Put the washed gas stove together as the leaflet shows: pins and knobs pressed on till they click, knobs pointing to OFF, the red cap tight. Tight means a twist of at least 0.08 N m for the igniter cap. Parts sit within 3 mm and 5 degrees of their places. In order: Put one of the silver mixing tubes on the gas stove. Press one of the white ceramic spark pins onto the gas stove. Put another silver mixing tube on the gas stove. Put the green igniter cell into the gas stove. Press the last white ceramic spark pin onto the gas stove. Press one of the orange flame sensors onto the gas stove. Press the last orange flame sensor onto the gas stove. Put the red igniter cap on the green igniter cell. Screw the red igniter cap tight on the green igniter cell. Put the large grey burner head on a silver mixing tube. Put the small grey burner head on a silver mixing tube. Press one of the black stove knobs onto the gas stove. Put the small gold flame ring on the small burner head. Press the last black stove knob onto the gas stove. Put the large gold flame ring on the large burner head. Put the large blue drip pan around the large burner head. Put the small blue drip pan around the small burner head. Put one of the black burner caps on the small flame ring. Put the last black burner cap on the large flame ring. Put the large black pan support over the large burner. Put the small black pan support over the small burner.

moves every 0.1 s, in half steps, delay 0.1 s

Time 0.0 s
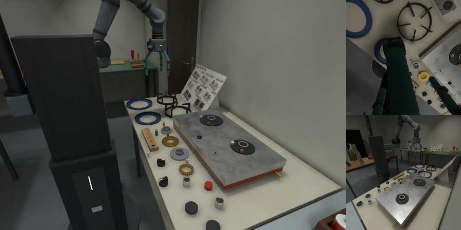C527 R482572528500600500594501535128e438467505

hold
B500500498
B499500493
B498500486
B497500479
B497500473
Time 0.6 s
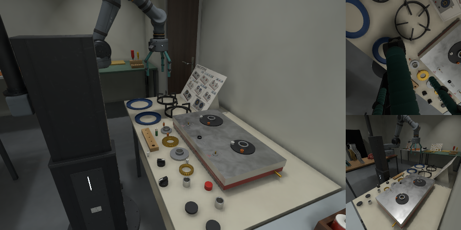C527 R485572524500600500595501532128e441467502

B496500466
B494500459
B493499453
B493499448
B492499442
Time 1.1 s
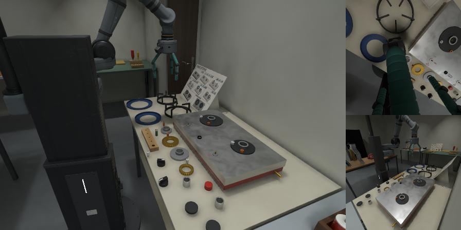C527 R499572506499600500599501516128e451467492

B491498437
B490497432
B489497428
B488496425
B488494423
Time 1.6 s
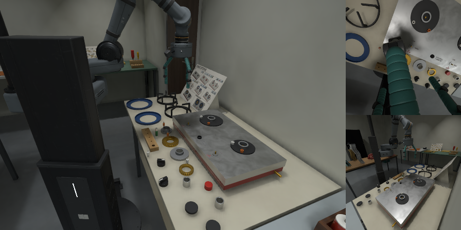C527 R515572473499600500600501490128e466467471

B488494420
B488494416
B488492416
B488491414
B488490415
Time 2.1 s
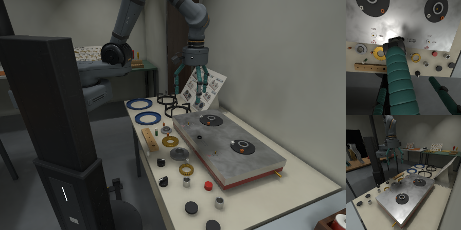C527 R525572429499600500592501460128e477467442

B490489416
B491489417
B491490417
B492489420
B494489422
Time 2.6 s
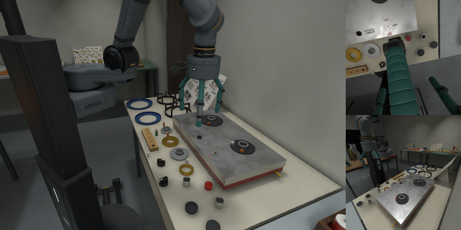C527 R522572384499600500575501434128e481467411

B494489425
B495490429
B496490432
B497491437
B498492443
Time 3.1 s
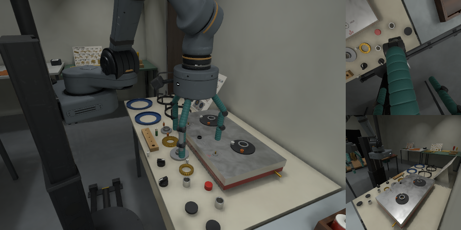C527 R512572350500600501555501417128e479467387

B499493448
B499494454
B499494459
B499495466
B500496473
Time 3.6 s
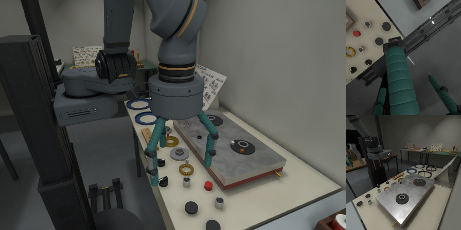C527 R501572330500600501540501409128e475467372

B500498480
B500499487
B500499494
hold
hold
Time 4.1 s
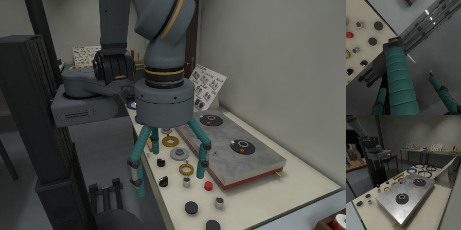C527 R498572326500600500537501407128e474467369

hold
R511510511500500500460
R524522521500500500460
R543538534500500500460
R558548543500500500460
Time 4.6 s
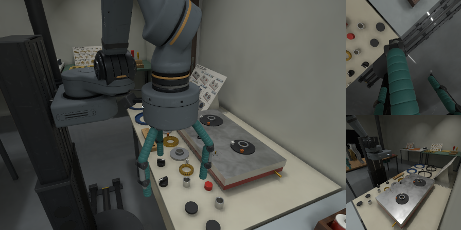C527 R503577330500600501537501407117e478468369

R565556553500500500460
R570560557499500499460
R571562556499502499460
R571560556499502499460
R573562557499500499467
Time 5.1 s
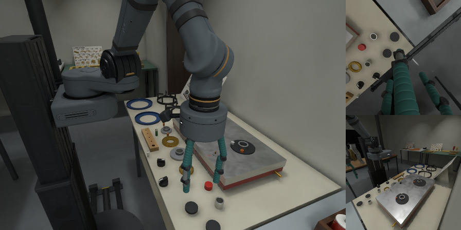C527 R521593344499600500536501407072e494476372

R574562559
R571562556500500497500
R567566555
R558576546
R547588538
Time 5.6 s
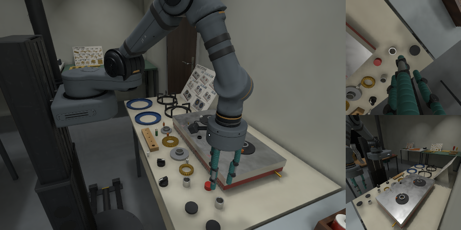C527 R538609358499600500536500407048e508486377

R528592522
R513588507
R503568500500502497500
R501544499
R500520497
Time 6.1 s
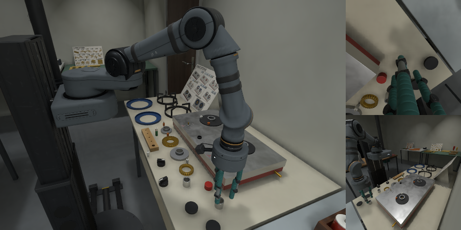C527 R543631362499600500535500406048e521505376

R500508497
hold
hold
hold
R497510506
R494522509
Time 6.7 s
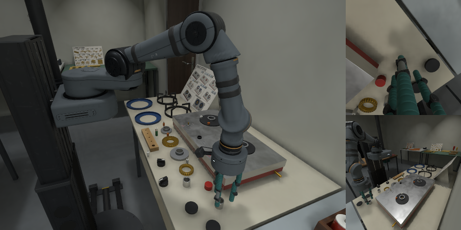C527 R543633361500600500535500406048e521506376

R496530507
R499528501
R499518501
R500506500
hold
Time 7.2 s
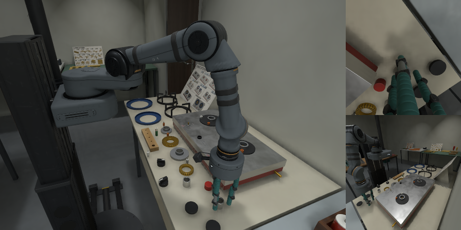C527 R543639363500600500535500406048e522511375

R500500500500500500460
R500500500500500500460
R500500500500500500460
R500500500500500500460
R500500500500500500465
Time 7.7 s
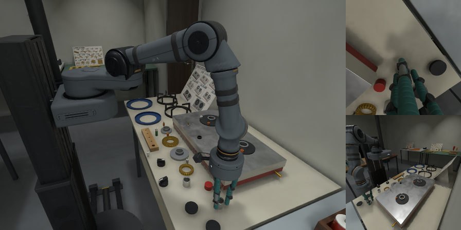C527 R543639363500600500535500406029e522511375

hold
hold
hold
hold
hold
R501482501
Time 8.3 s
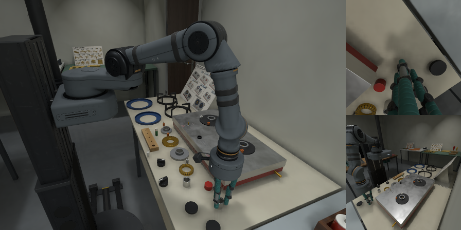C527 R543639363500600500535500406028e522511375

R503462506
R507438516
R514422525
R526416542
R536426558
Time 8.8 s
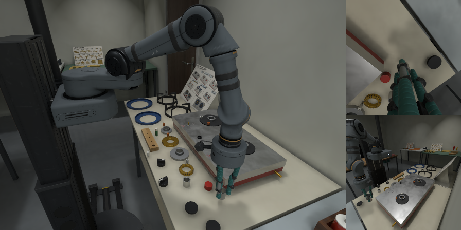C527 R544627366501600500535500406028e520501380

R544452575
R554474587
R559488594
R557490596
R557490596
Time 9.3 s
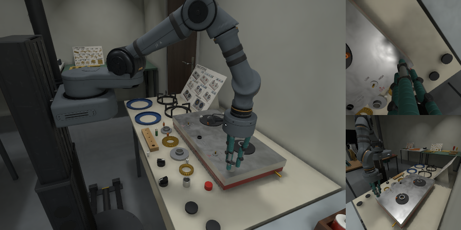C527 R558615388499600500535500406028e523495401

R557490593
R557490593
R557490593501498499500
R554494587
R547498577
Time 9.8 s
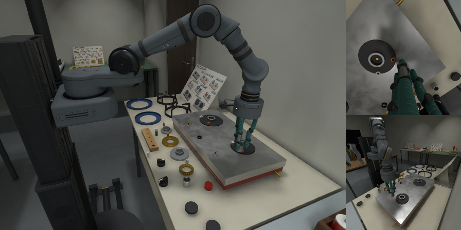C527 R574612413499600500536500407028e529503418

R536502558
R523504537
R511504517
hold
hold
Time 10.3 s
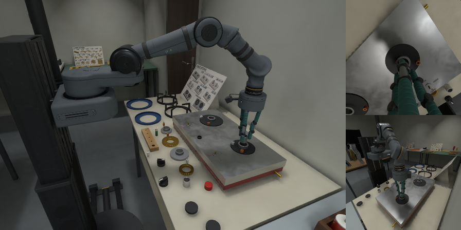C527 R581613424500600500536500407028e531508423

hold
R501502496
R503504494
R501506496
R501506499
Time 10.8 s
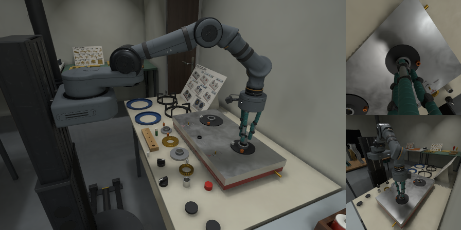C527 R581613423500600500536500407028e531509422

R500504500
R500504500
R500510500
R500516500
R500520500
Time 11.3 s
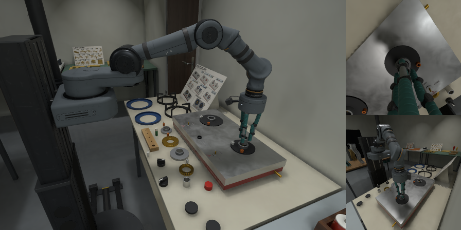C527 R581615423500600500536500407028e531510422

R500518500
R500512500
R500506500
hold
hold
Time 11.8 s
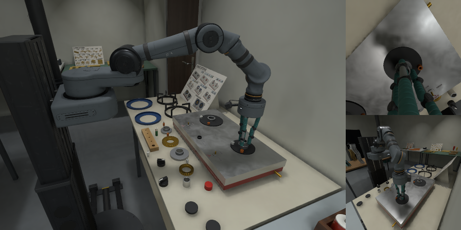C527 R581619423500600500536500407028e532512423

R500502500500500500510
hold
R500500500
hold
hold
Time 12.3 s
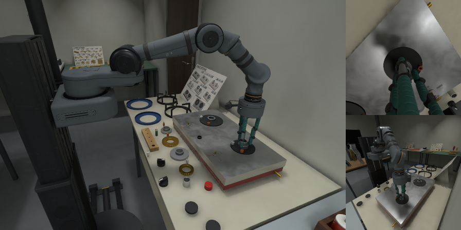C527 R581619423500600500536500407038e532512423

hold
R500484500500500500482
R493466499
R465458496
R433464493
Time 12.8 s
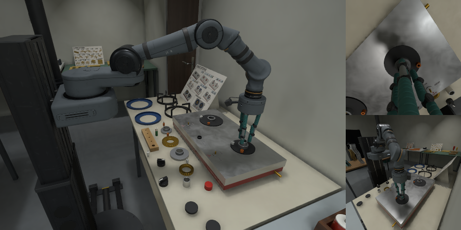C527 R578613423500600500536500407023e530505422

R409484489500498500500
R395502489500494503500
R391514488500490503500
R391518488500488503500
R391520488500488503500
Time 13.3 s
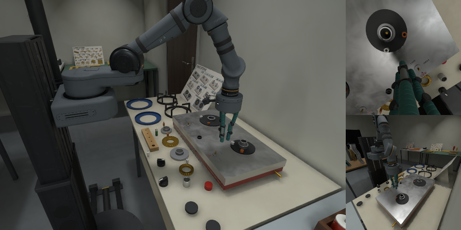C527 R552613420501600500542500409020e520489421

R388522488499486504500
R391526488499486504500
R398530489500486503500
R421540492499488501500
R445550493500490503500
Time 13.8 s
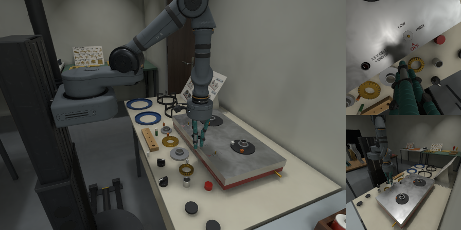C527 R525621418501600500553499415020e519488419

R462552496500490503500
R479544496500492500500
R489532497500494500500
R494516500
hold
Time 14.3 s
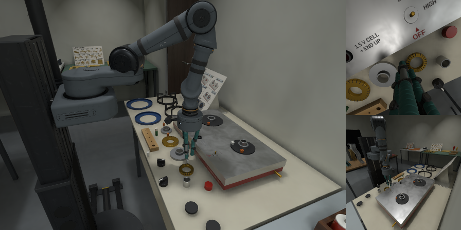C527 R519631417500600500558500419020e525498416

hold
hold
R500516500
R499532501
R500536500
R500532500
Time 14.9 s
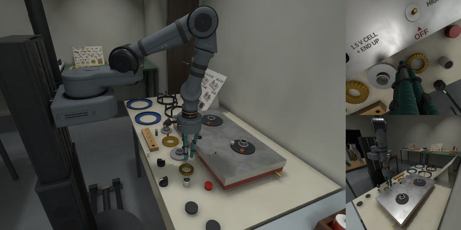C527 R519635417500600500558500418020e528504416

R500520500
hold
hold
R500500500500498500479
hold
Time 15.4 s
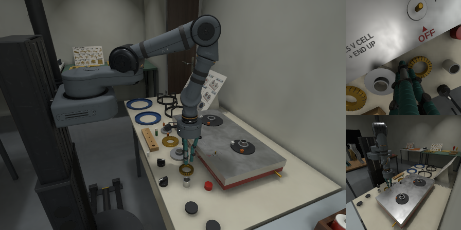C527 R519639417500600500558500419020e529507416

hold
hold
hold
hold
hold
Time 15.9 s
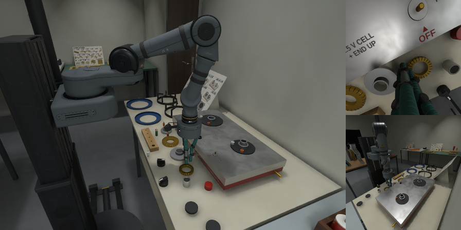C527 R519639417500600500559500419011e529507416

hold
R500484500
R503466500
R511446503
R524432507
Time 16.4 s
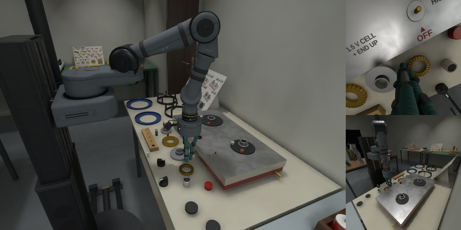C527 R519634417500600500559500419010e526499417

R541422510500496500500
R557424514500490500500
R576444516500484500500
R591468519500480500500
R601484520500478500500
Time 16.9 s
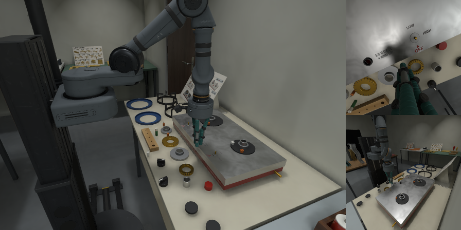C527 R534616420500600500565500424010e518486422

R603488523500478500500
R601488523501480499500
R598488520501482499500
R589492518501484499500
R581498518500488497500
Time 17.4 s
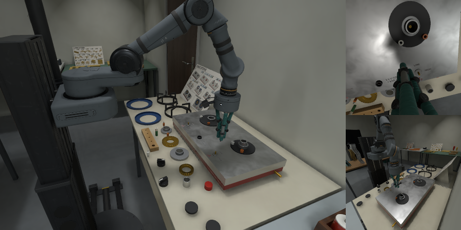C527 R561613426498600500578501438010e525495424

R555508512
R530514507
R511510503
R504504501501500499500
hold
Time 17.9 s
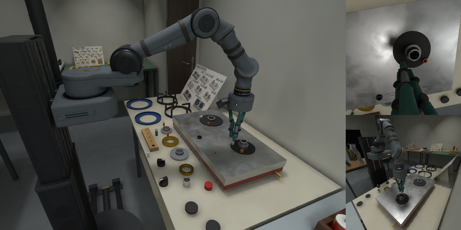C527 R571615428499600500581500441010e528501425

hold
hold
R499502499
R500506497
R501508499
R501510499
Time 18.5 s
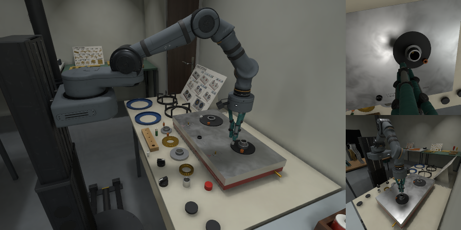C527 R571616427500600500581500441010e528502425

R500510500
R501512499
R501514499
R501516499
R501518499
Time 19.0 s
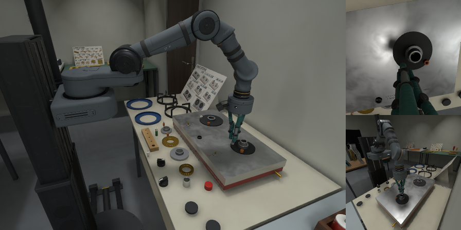C527 R571618428500600500581500441010e529503425

R501520499
R501518499
hold
hold
R501506499
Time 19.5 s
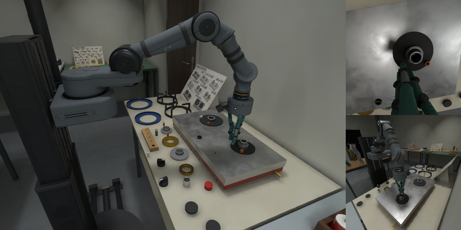C527 R571619428500600500581500441010e529504425

R501500499
R501498499
hold
hold
R501498499500500500510
hold
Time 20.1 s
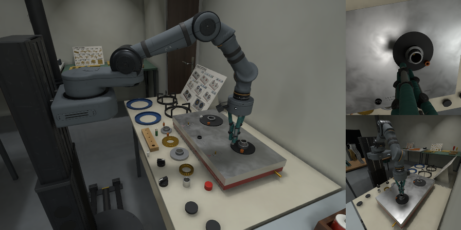C527 R571619428499600500581501441010e529504425

hold
hold
hold
hold
hold
hold
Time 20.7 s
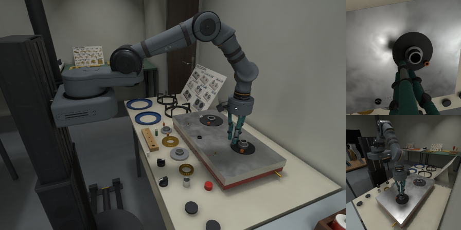C527 R571619428499600500581501441020e529504425

R500484500
R499464499500500500527
R496440496
R486430489
R463442472500502500500
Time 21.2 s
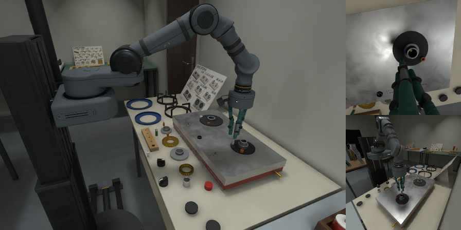C527 R570607427500600500581500441020e525495424

R439466454500506500500
R423492441500512500500
R419510437499516501500
R419520437500518503500
R420522441500522503500
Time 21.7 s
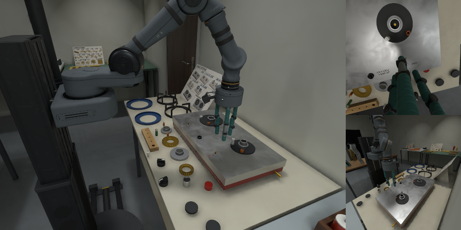C527 R553605414501600500575499434047e517484417

R420524438500524503500
R420526438499524501500
R420534438499526501500
R422540443499526501500
R430550448500524503500
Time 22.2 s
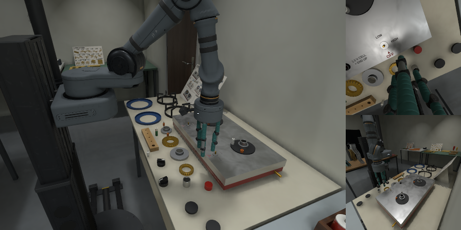C527 R529613396501600500556500417047e514483401

R437556452500524503500
R446562458500522500500e511552443
R457562466500520500500e510560450
R473552482499518501500e514550466
R487538490499514501500e511538480
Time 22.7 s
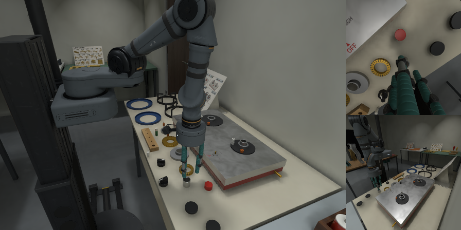C527 R516628387500600501540501408047e516493388

R497522494499508501500
hold
hold
hold
R500500500
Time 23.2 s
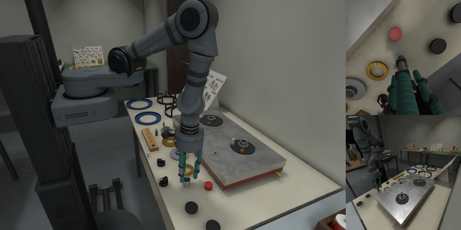C527 R516632387499600500536500407047e518499386

hold
R500502500
R500512500
R501524501
R501530501
R500530500
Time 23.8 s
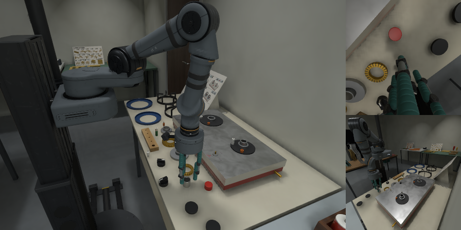C527 R516635387499600500536500407047e520503385

R500520500
hold
hold
R499500501501500499460
R500500500501500499460
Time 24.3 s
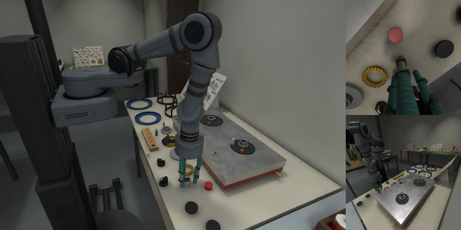C527 R516638387500600500536500407047e521506384

R500500500500500500460
R500500500500500500460
hold
hold
hold
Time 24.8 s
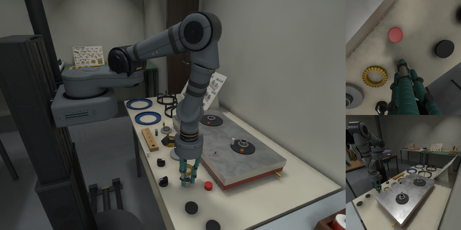C527 R516638387500600501535501406028e520506384

hold
hold
hold
R501484504
R504466510
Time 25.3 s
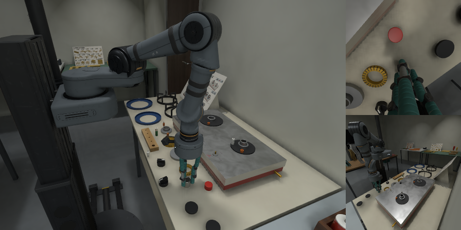C527 R516638387500600501535501406028e520506384

R513452530
R522446552
R529446573
R533448583
R536448586500500500500
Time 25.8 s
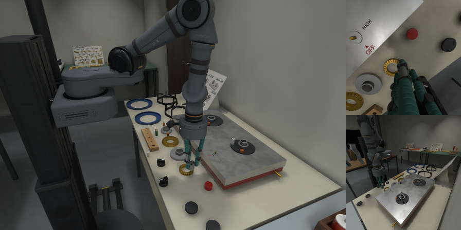C527 R522623402500600500535500406028e518491404

R536450586e474460598
R533460589e475472591
R536466594
R540476596
R542484597
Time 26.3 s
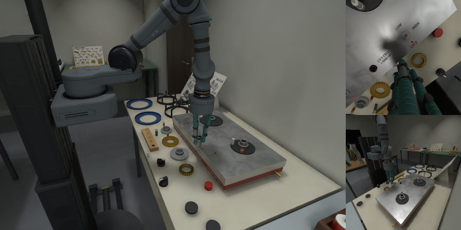C527 R532613426500600499535500406028e512484428

R539490597
R539492600
R540492599
R540492599
R540494599
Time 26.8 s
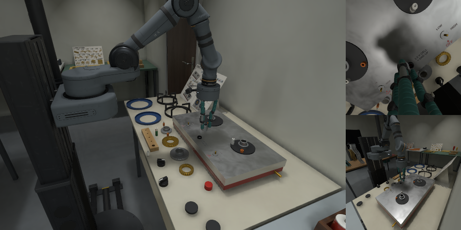C527 R543611452499600499535499406028e512487447

R539494597
R540494599
R539494597
R536500592
R532506579
